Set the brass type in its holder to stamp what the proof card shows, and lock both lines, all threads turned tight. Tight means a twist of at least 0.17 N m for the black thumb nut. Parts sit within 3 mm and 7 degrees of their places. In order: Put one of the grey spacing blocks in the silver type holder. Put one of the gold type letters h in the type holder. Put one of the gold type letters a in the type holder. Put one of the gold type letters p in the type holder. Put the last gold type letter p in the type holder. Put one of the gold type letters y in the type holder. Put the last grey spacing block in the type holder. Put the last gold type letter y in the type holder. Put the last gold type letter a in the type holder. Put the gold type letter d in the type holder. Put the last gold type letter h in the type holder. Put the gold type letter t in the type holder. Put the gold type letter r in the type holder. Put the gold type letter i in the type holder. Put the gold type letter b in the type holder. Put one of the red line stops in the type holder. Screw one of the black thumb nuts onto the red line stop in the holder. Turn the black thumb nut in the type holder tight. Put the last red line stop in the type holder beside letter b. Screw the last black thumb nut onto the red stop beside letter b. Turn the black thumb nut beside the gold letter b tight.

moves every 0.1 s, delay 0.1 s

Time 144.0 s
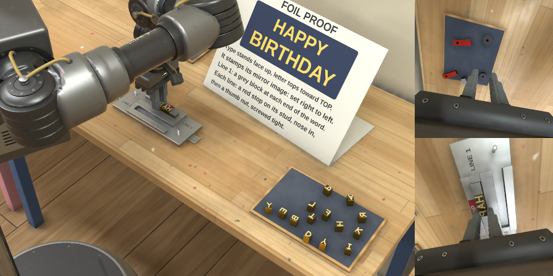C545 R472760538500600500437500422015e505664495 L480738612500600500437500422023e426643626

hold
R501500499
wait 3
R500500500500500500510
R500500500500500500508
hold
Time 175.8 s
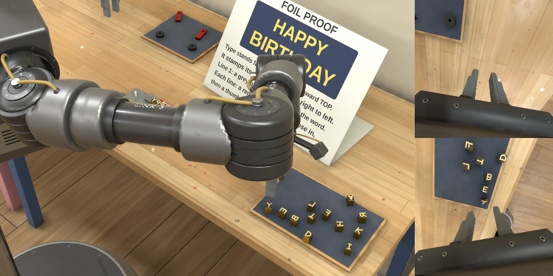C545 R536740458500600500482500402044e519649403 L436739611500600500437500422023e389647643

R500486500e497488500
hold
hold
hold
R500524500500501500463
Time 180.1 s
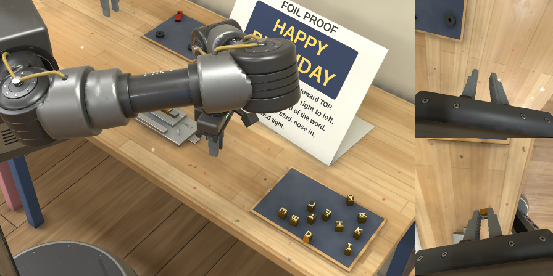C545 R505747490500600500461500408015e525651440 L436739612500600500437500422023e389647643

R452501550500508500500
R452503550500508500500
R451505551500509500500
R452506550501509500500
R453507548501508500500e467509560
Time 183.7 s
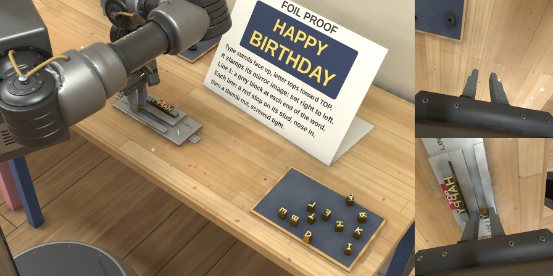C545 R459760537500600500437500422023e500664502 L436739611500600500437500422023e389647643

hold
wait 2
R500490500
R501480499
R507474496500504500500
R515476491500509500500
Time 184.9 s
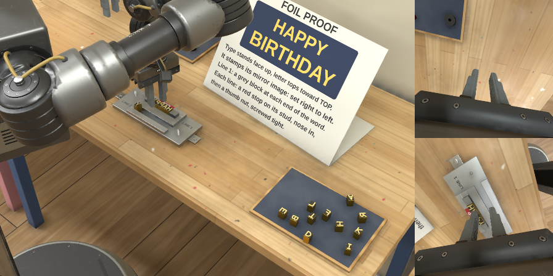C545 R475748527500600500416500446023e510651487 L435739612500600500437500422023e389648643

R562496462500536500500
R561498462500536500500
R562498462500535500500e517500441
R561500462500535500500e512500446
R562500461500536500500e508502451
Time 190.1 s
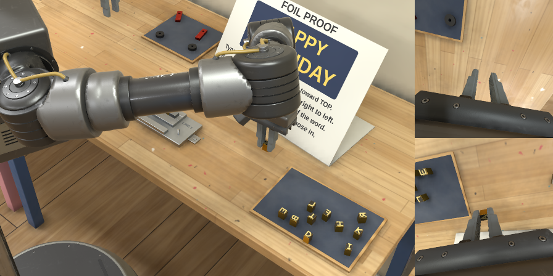C545 R533746492501600500415501553015e525653435 L436739611500600500437500422023e389648643

R439501537500465501500
R439502537500465501500
R440503537500465501500e490498552
R441504536500465500500e487498554
R439505537500464500500e482500559
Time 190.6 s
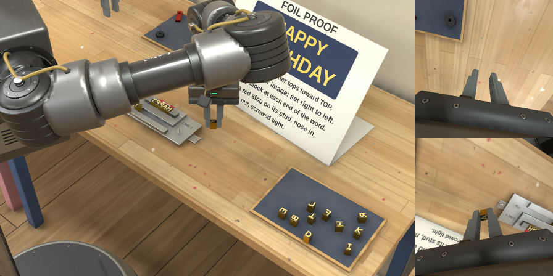C545 R503747510500600500400500495015e523652456 L436739611500600500437500422023e389647643

R440506536500465500500e478504559
R440507536500465501500e474504558
R442508535500466501500
R449508531500470500500
R457507526501475500500
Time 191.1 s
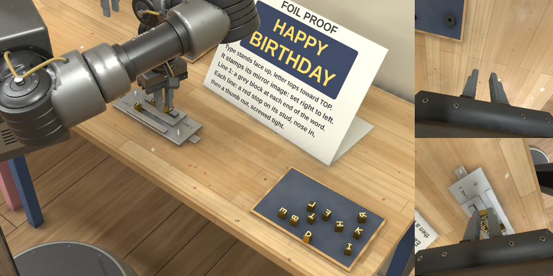C545 R474751527500600499421500439015e511653485 L436739612500600500437500422023e389647643

R470505518501482500500
R481503511501488500500
R491501505
hold
hold
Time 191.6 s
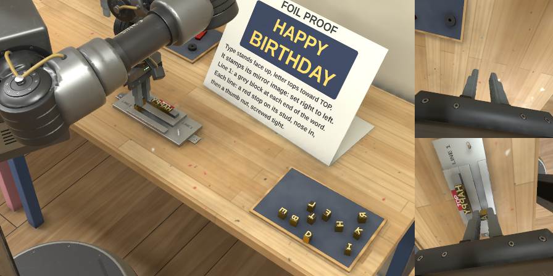C545 R462752534500600500437501422015e502655498 L436739612500600500437500422023e389647643

hold
R500503500
R500506500
R500510500
R500513500
R500513500
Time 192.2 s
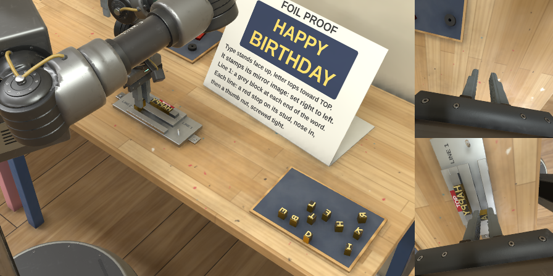C545 R462755534500600500437500422015e502657498 L436739612500600500437500422023e389647643

R500512500
R500508500
R500505501500500500500
R499502501
R499501502
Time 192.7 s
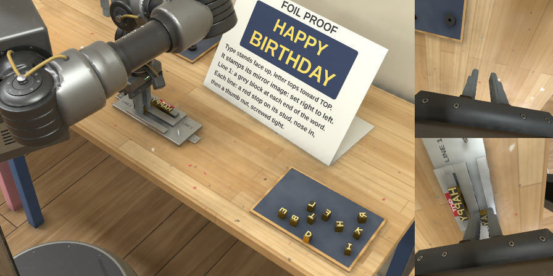C545 R462760534500600500437500422015e502661499 L435739611500600500437500422023e389647643

hold
hold
R499501501500500500510
R499501501500500500508
hold
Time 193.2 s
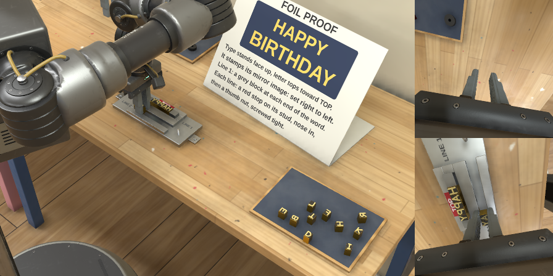C545 R462760534500600500437500422015e501661500 L436739611500600500437500422023e389647643

R500500500
hold
hold
hold
hold
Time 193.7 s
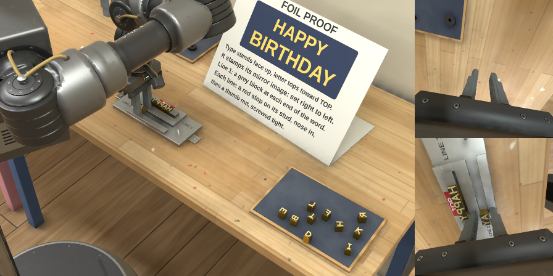C545 R461760535500600500437500422023e501661500 L436739611500600500437500422023e389647643

hold
hold
R500490500
R501480499e502481496
R505474494e505476491
R512476487e510478484
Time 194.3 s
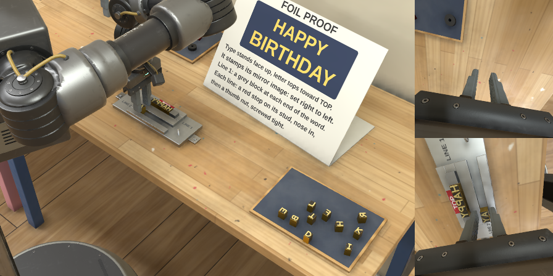C545 R462756535500600500437500422023e501658499 L436739612500600500437500422023e389647643

R525482474e521483470
R537489461e530488456
R547494451e536491442
R551495447e534492435
R553495445e531493428
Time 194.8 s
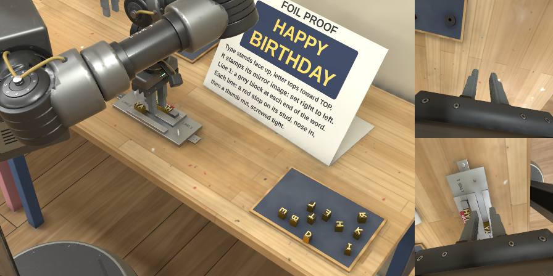C545 R475748521500600500437500422023e512650483 L436739612500600500437500422023e389647643

R552496445e524494428
R551498446e519497426
R551499446e513498426
R551501446e507501428
R551502446e502503430
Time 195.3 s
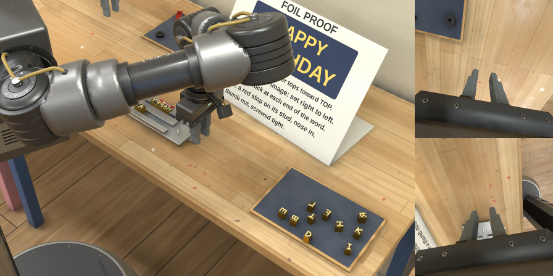C545 R501747494500600500437500422023e524648446 L436739612500600500437500422023e389647643

R552504445e497503434
R552505446e494504441
R552506446e491505447
R552507446500499500500e490509453
R551509447e490516458
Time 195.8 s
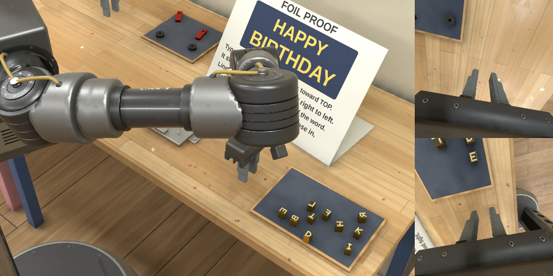C545 R527749467500600500437500422023e523650414 L436739611500600500437500422023e389647643

R550509448e491516466
R545510452
R538508460
R527506473
R517504484
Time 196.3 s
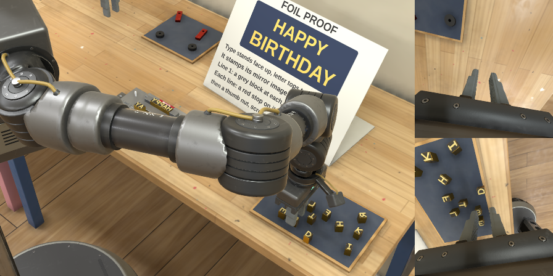C545 R550753443499600501438500422023e519656399 L436739611500600500437500422023e389647643

R508502493
hold
hold
hold
hold
hold
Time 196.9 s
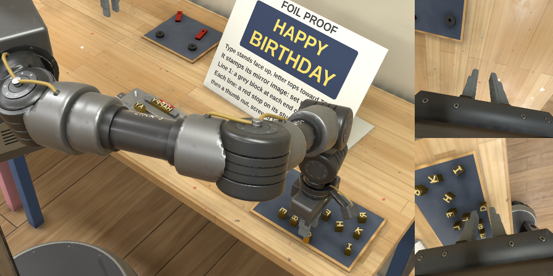C545 R554755439500600500438500422023e518657398 L436739611500600500437500422023e389647643

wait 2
R500504501
R500509501
R500513501e502511502
R500514500e501513499
R499511500
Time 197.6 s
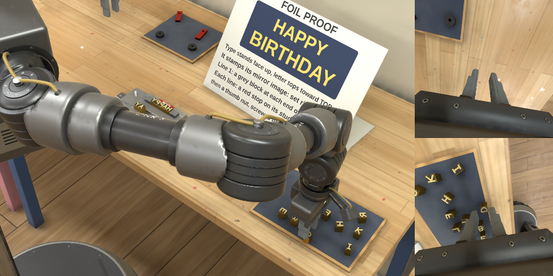C545 R554757439500600500438500422023e519659399 L436739612500600500437500422023e389647643

R500506500
R500502500
hold
hold
R500500500500499500477
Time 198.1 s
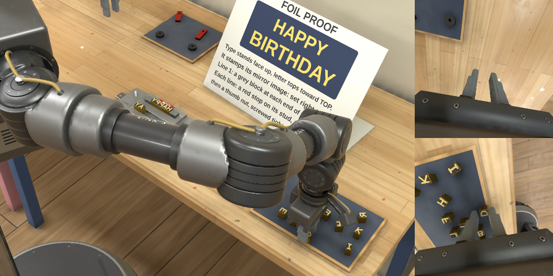C545 R554761439500600500438500422023e519662399 L436739612500600500437500422023e389647643

hold
hold
hold
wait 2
R499490500
R498480501
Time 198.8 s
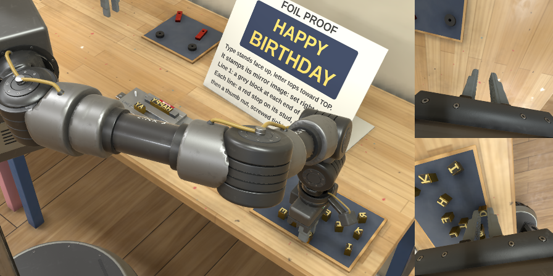C545 R554761439500600500439500421015e519662399 L436739611500600500437500422023e389647643

R495474506500495500500
R488475512500488500500
R476481525499476500500
R465487537500465500500
R457492547500456500500
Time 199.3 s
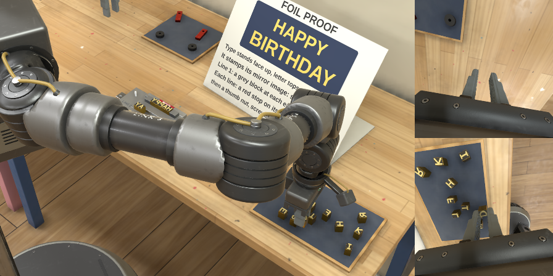C545 R550750444500600500452500412015e518656398 L436739611500600500437500422023e389647643

R452493550500452501500e509488531
R449494553500450501500e511488540
R449495552500450501500e510488546
R449497553500449500500
R450498552500450500500
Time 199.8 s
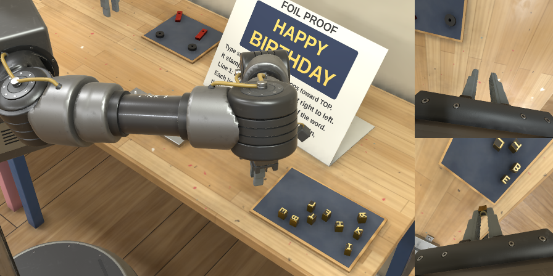C545 R526747468500600500530500405015e523651414 L436739612500600500437500422023e389647643

R449499553500450501500
R450501553500450501500
R450502552500450501500e496497570
R449503552500450501500e490497573
R449504553500450500500e484500575
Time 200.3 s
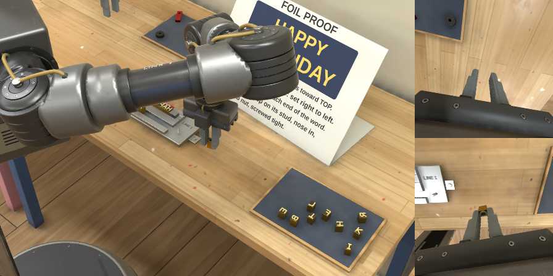C545 R502747494500600499592500462015e524649446 L436739611500600500437500422023e389648643

R450505553501450500500e478504573
R450507553501450500500e474505569
R451508551500451501500e470506565
R456508544500456501500e468505556
R464506537500463500500e472504544
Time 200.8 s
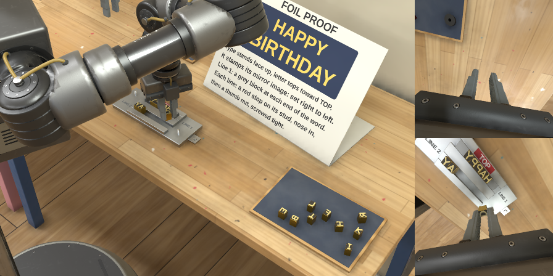C545 R477750520500600499589500545015e513650482 L436739612500600500437500422023e389647643

R474505527501474500500e479504530
R484503516501484500500
R493502507501492500500
hold
hold
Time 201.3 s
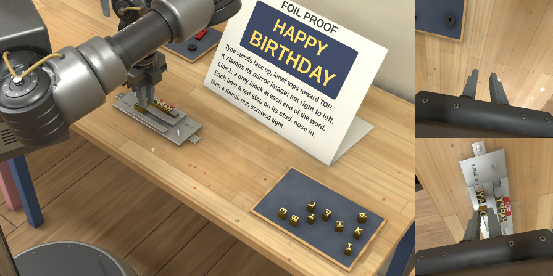C545 R465752532500600500563500578015e503652496 L435739612500600500437500422023e389647643

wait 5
R500500499
hold
hold
hold
R500502499
R500506499
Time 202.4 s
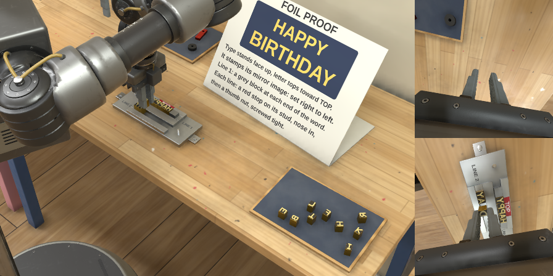C545 R465752532500600500563500578015e503652496 L436739612500600500437500422023e389647643

R500510499
R500513499
R500513499
R500512500
R499508501
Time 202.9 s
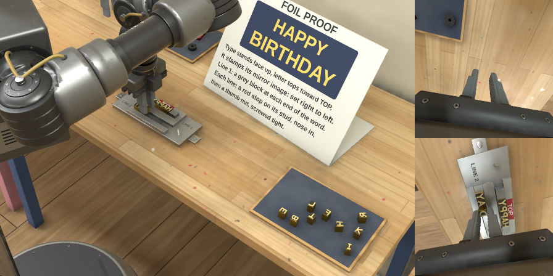C545 R465757532500600500563500578015e503656497 L436739612500600500437500422023e389647643

R499505501
R499502501
hold
R499500500
hold
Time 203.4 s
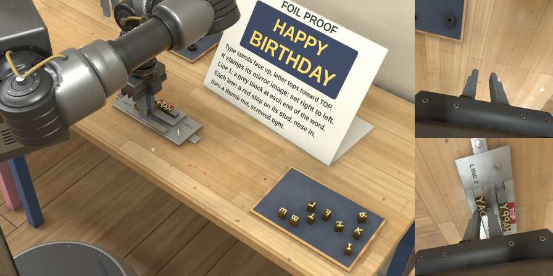C545 R464760532500600500563500578015e503658498 L436739612500600500437500422023e389647643

hold
R499500500500500500510
R499500500500500500508
hold
hold
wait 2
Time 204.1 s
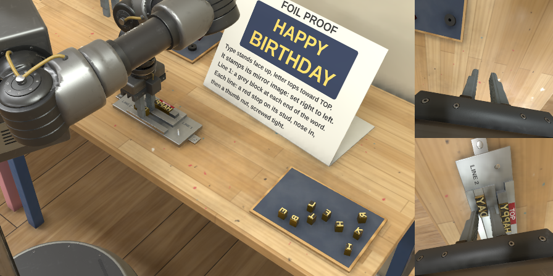C545 R464760532500600500563500578023e503658498 L436739612500600500437500422023e389647643

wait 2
R500490500
R501480499
R506474495500501500500
R513476489500503501500
R526483478500507501500
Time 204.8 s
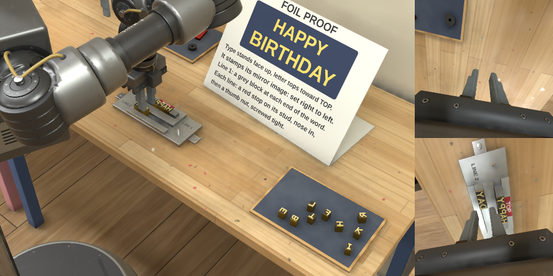C545 R465752531500600500564500577023e503653496 L435739612500600500437500422023e389647643

R539489468500510500500
R548493460500512500500e529489448
R553494457500513500500
R554495455499513500500
R555496454499513500500
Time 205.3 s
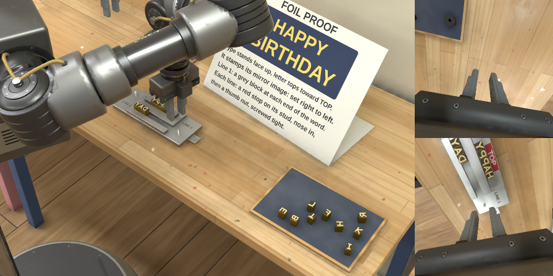C545 R487747514500600501577500564023e516647475 L436739612500600500437500422023e389647643

R554498455500513500500
R555499455500513500500
R555500454500514500500e508500439
R554500455500514500500e503499446
R555501455500514499500
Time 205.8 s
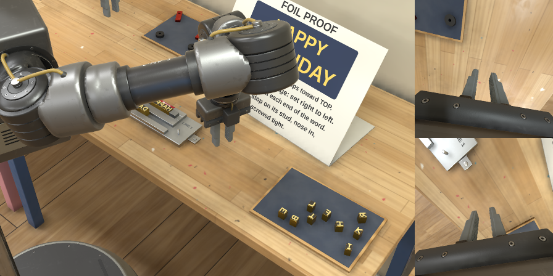C545 R514747492499600500589500545023e524647443 L436739611500600500437500422023e389647643

R554503455499513499500
R555504454499513499500
R554505456500513500500
R555507455500513500500e497514467
R555508455500513500500e498516475
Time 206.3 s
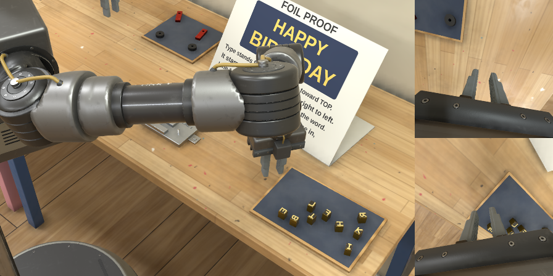C545 R541749470499600500597501524023e524649421 L436739611500600500437500422023e389647643

R554509455499514499500
R553509457500513499500e500517490
R547509462500512499500e501518495
R540508467500510499500
R528506478499507499500
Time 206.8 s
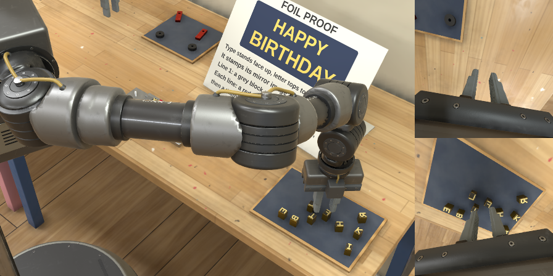C545 R566753449499600501600501502023e523657412 L436739611500600500437500422023e389648643

R518504487499504499500
R508501495
hold
R500500500500500500500
hold
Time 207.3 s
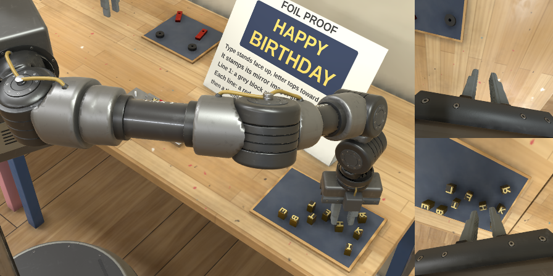C545 R572754444500600500600500497023e524660415 L436739612500600500437500422023e389647643

hold
hold
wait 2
R499500501
hold
hold
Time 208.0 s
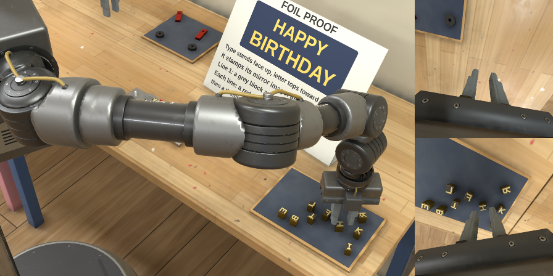C545 R572754444500600500600500497023e524660415 L436739611500600500437500422023e389647643

hold
R500504500
R499509500
R499514500
R500514500
R500511500
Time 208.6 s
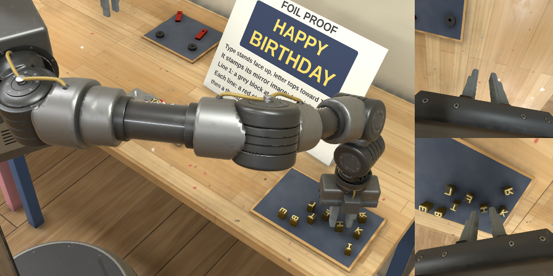C545 R572758444500600500600500497023e524662415 L436739611500600500437500422023e389647643

R500506500
hold
hold
R500500500500500500477
hold
hold
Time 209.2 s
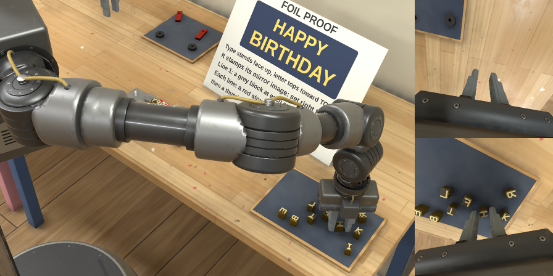C545 R572761444500600500600500497023e525664416 L436739612500600500437500422023e389647643

hold
hold
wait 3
R500490500
R499480500
R494473504500499500500
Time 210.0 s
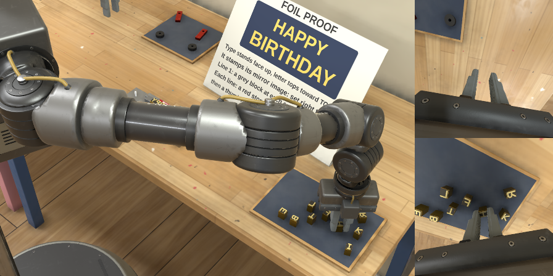C545 R572760444500600500600500497015e524663416 L436739611500600500437500422023e389647643

R486475510500497500500
R474481521500494500500
R463488531500491500500
R454492539500488501500
R449493542500487501500
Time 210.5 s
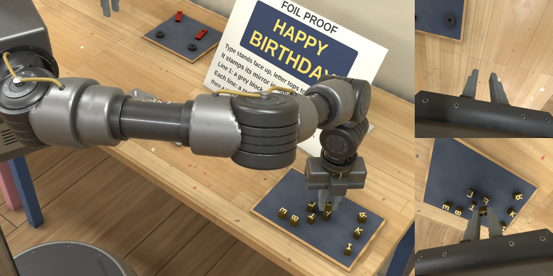C545 R563750451501600500600499504015e523656412 L436739611500600500437500422023e389647643

R447494543500487501500
R446495544500486501500e503491519
R447496544500486501500
R446497545500487501500
R446499545500487501500
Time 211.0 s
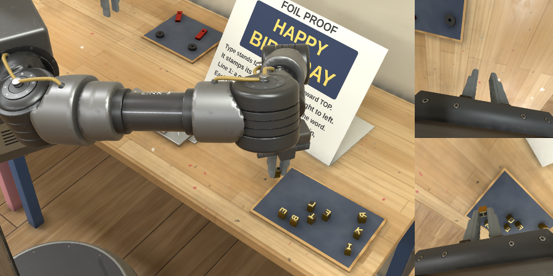C545 R538747472500600500596500527015e524652419 L436739611500600500437500422023e389648643

R446500545500486500500
R447501544501486500500
R446502544501487501500e499500553
R446503544500487501500e496499558
R447503544500487500500
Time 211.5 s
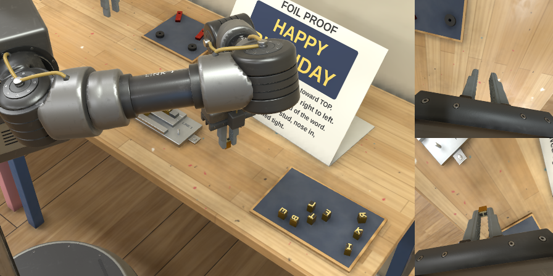C545 R511747494500600500588500548015e525652441 L436739611500600500437500422023e389647643

R446504544500486500500
R447505544500486500500
R447507543500486501500
R448508542500487501500
R453508538501489500500
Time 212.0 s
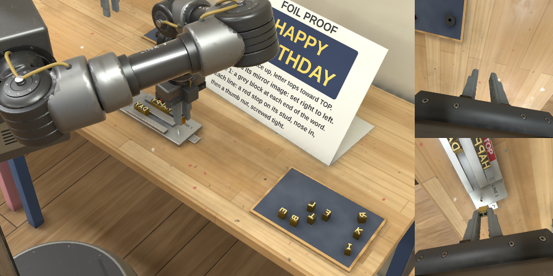C545 R485749516500600499574500567015e518654472 L436739612500600500437500422023e389647643

R461507532501490500500e474505544
R473505522501493500500
R483503513500495500500
R493501506
hold
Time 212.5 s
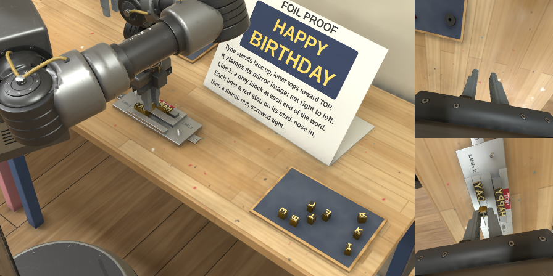C545 R468752530500600500563500577015e507657492 L435739612500600500437500422023e389648643

R500500500
hold
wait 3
R501500499
hold
hold
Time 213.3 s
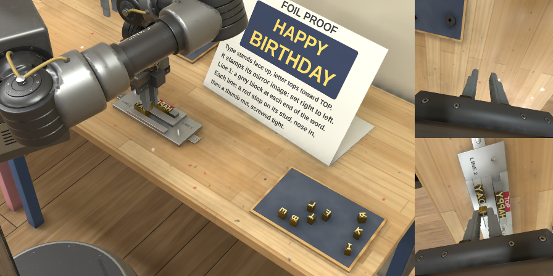C545 R467752530500600500563500578015e507657493 L436739612500600500437500422023e389648643

hold
R500503499
R500506499
R500510499
R500513500
R500513500
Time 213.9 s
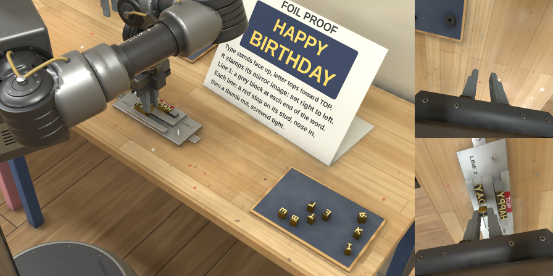C545 R467755530500600500563500578015e507659493 L436739612500600500437500422023e389648643

R500511500
R499508500
R499505501
R498502501
R498501501
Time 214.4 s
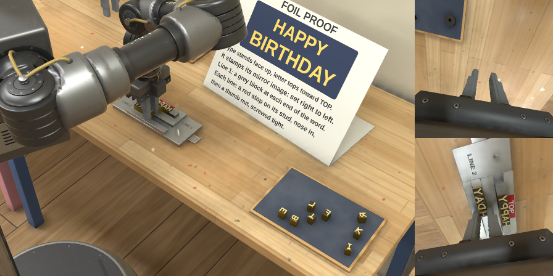C545 R467760530500600500563500578015e507663494 L436739612500600500437500422023e389648643

hold
hold
hold
R500501500500500500510
R500501500500500500508
hold
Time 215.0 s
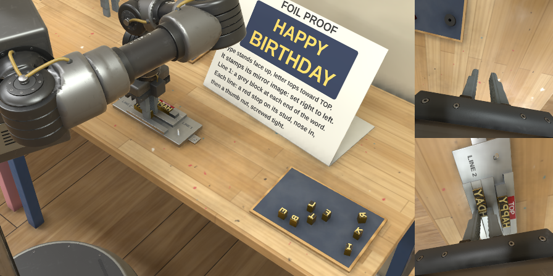C545 R467760530500600500563500578018e506663494 L436739611500600500437500422023e389648643

hold
hold
hold
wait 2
R500490500
R501480499500501500500
